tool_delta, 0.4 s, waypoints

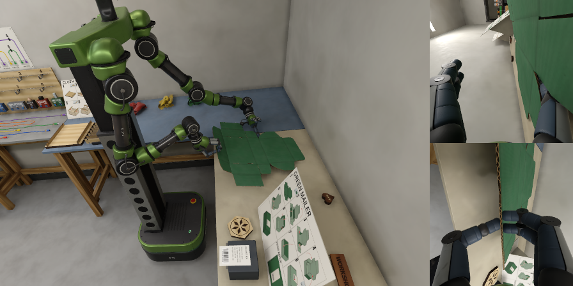R -60 873 990, 75 65 15, 63 -76 13, 0, tips 0 -7 127, 12 8 129, -12 7 129. L 183 906 1188, 23 -3 -97, 12 99 -1, 126, tips 0 75 145, 12 -74 147, -12 -74 147. Base. Camera 992, -6 63 77, 100 10 0

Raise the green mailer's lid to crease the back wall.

R502452528500500500501t500510492i500489493m500493495 L508497502503501513500t500501500i500500500m500500500 B500501500
